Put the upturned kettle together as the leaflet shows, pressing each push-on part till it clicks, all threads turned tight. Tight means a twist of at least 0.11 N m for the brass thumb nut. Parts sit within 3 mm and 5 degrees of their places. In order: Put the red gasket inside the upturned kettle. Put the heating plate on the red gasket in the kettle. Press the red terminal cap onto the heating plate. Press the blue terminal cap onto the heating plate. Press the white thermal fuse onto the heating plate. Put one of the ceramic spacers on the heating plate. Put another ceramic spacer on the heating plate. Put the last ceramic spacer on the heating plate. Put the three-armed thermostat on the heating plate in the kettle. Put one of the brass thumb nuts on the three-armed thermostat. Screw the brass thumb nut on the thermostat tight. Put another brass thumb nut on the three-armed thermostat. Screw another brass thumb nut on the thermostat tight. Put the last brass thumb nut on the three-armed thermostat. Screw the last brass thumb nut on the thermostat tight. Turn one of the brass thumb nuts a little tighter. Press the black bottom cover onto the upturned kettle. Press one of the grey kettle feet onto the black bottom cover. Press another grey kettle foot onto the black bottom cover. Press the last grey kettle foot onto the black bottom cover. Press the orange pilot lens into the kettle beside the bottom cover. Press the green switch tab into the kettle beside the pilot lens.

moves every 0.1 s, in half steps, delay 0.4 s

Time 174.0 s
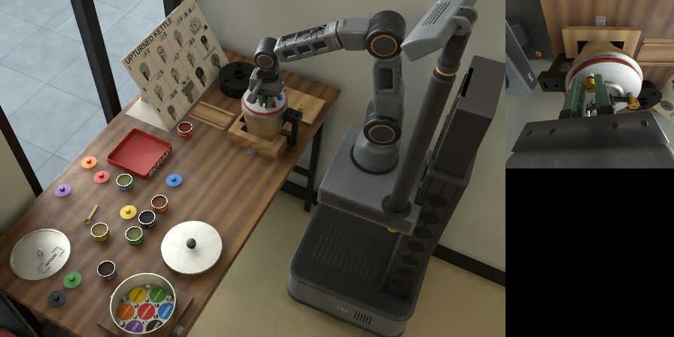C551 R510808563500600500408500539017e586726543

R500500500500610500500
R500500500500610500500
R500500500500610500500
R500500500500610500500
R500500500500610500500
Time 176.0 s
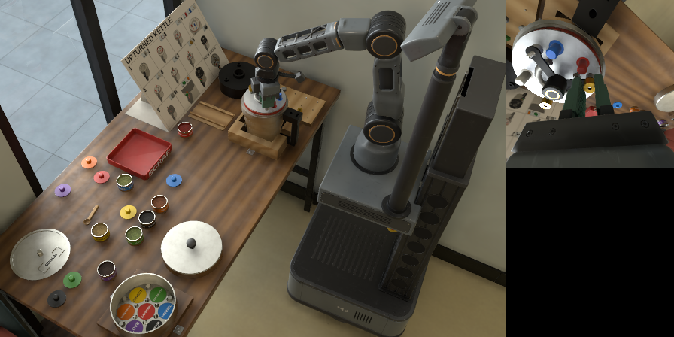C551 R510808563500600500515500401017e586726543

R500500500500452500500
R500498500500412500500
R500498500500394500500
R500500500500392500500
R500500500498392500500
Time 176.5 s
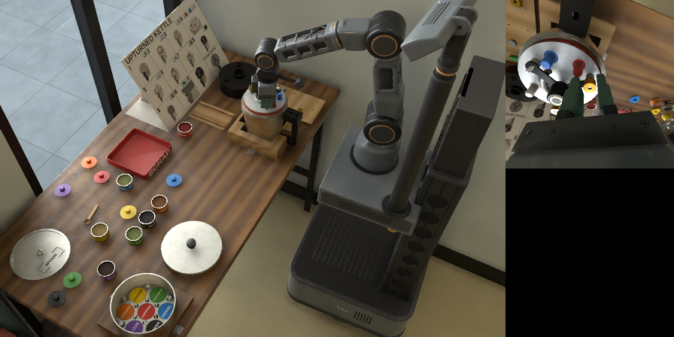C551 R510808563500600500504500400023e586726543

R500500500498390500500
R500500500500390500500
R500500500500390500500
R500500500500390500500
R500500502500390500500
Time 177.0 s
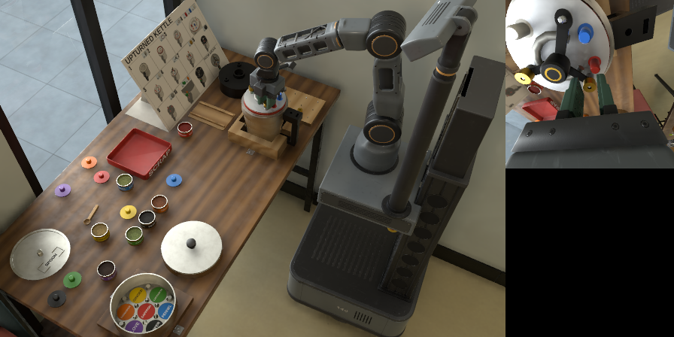C551 R510808563500600500586500449023e586726543

R500500500500390500500
R500500500500390500500
R500500500500390500500
R500500500500392500500
R500500500500392500500
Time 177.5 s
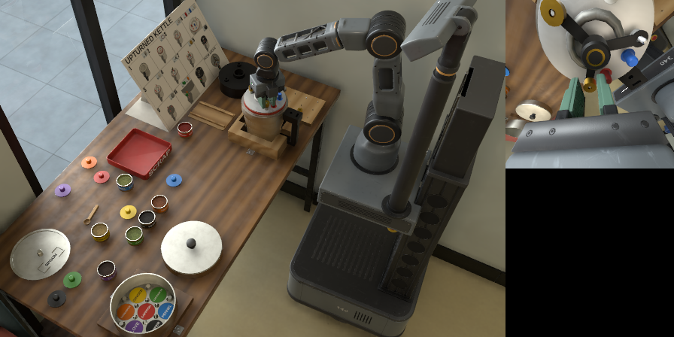C551 R510808563500600500587500549023e586726543

R500500500500390500500
R500500500500390500500
R500498500500390500500
R500498500500390500500
R500500500500392500500
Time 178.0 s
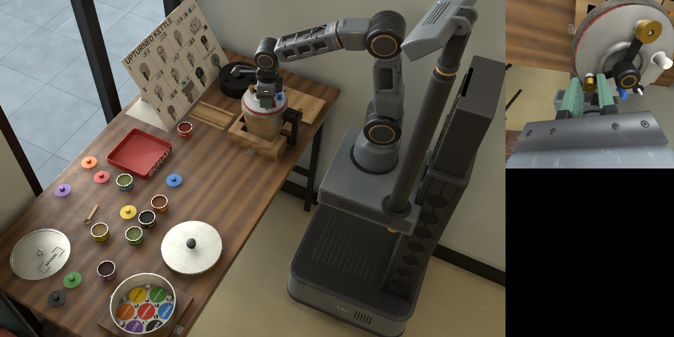C551 R510808563500600500502500600023e586726543

R500500500500392500500
R500500500500390500500
R500500500500390500500
R500500500500390500500
R500500500500390500500
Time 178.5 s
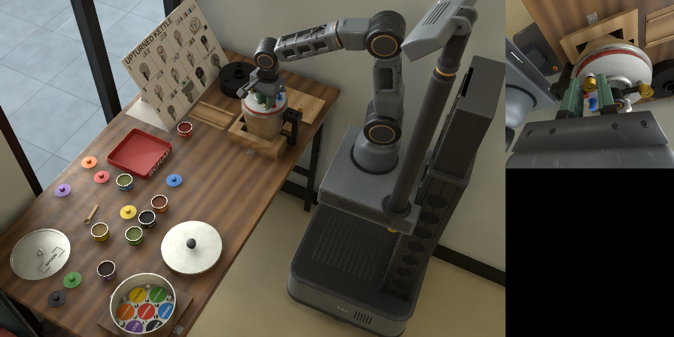C551 R510808563500600500415500552023e586726543

R500500500500390500500
R500500500500390500500
R500500500500398500500
R500500500500438500500
R502500500500478502500
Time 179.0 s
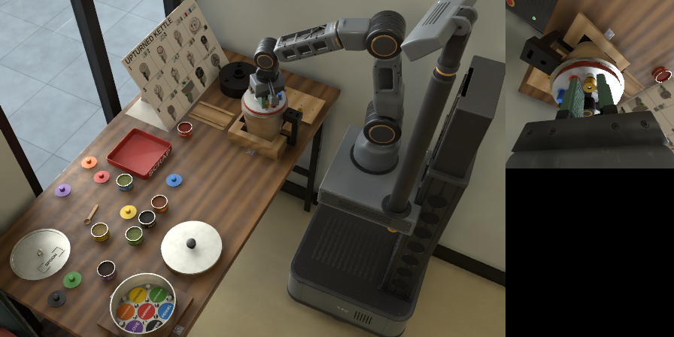C551 R510808563500600500412500452023e586726543

hold
R500500502500500500477
hold
R500500500
hold
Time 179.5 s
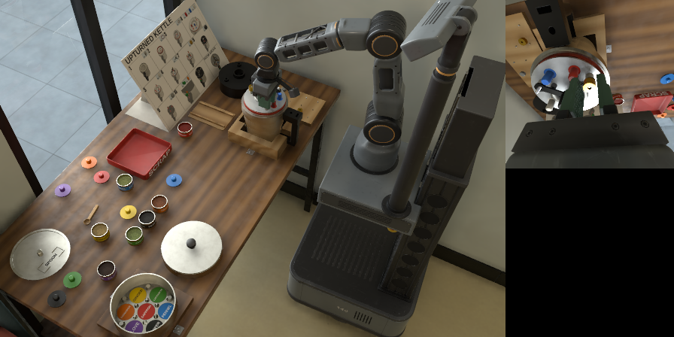C551 R510808563500600500454500411023e586726543

hold
hold
hold
hold
R500500500500548500500
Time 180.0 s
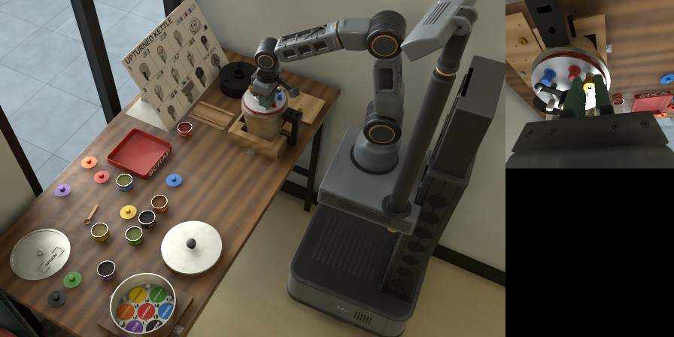C551 R510808563500600500454500411016e586726543

R500500500500594500500
R500500500500608500500
R500500500500608500500
R500500500500608500500
R500500500500610500500
R500500500500610500500
R500500500500610500500
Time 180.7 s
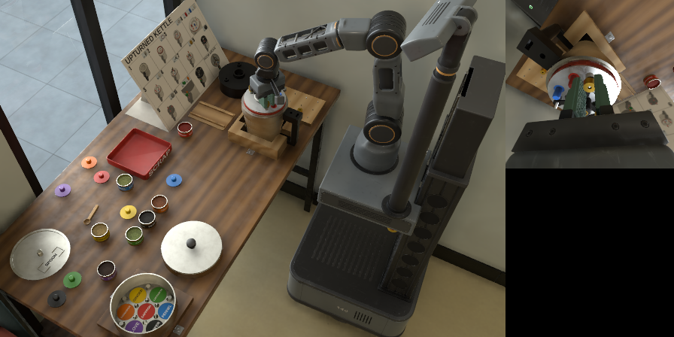C551 R510808563500600500409500458016e586726543

R500500500500610500500
R500500500500610500500
R500500500500610500500
R500500500500610500500
R500500500500610500500
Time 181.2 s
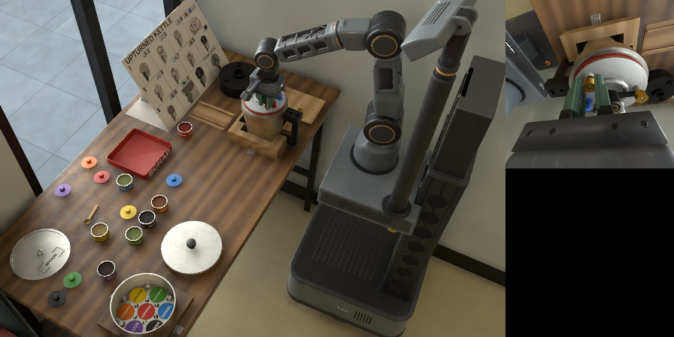C551 R510808563500600500418500557016e586726543

R500500500500608500500
R500500500500608500500
R500500500500610500500
R500500500500610500500
R500500500500610500500
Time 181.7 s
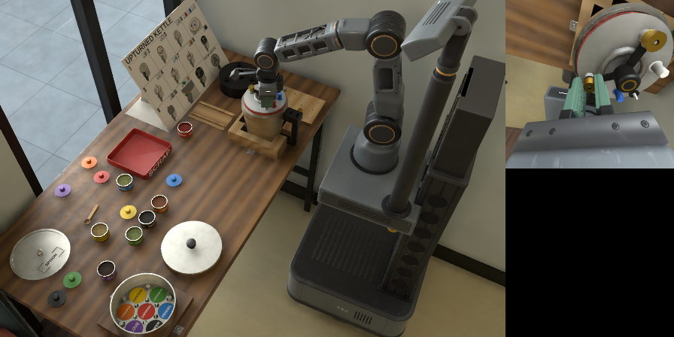C551 R510808563500600500508500600016e586726543

R500500500500610500500
R500500500500610500500
R500500500500610500500
R500500500500610500500
R500500500500610500500
